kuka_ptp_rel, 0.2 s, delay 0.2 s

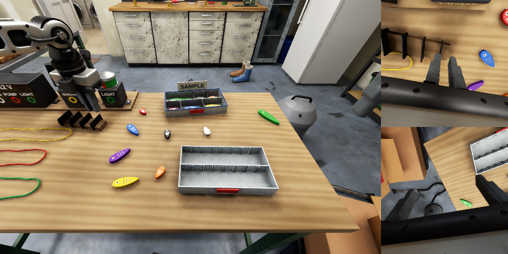R joints 131 67 -96 118 -60 110 -121, 321 -279 1088, 0 0 -100, 8 100 0, 110. L joints 112 57 -117 86 -77 83 20, 484 359 920, 0 0 -100, -9 -100 0, 15. Torso joints 349. Base. Head 6 45. Camera 121 9 1225, 71 8 -70, 11 -99 0

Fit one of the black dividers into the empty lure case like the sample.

R: PTP_REL {A1 0.00, A2 -0.05, A3 0.00, A4 -0.02, A5 0.01, A6 0.00, A7 0.02}
L: PTP_REL {A1 -0.55, A2 0.76, A3 -0.24, A4 0.81, A5 -0.57, A6 -0.78, A7 0.11}
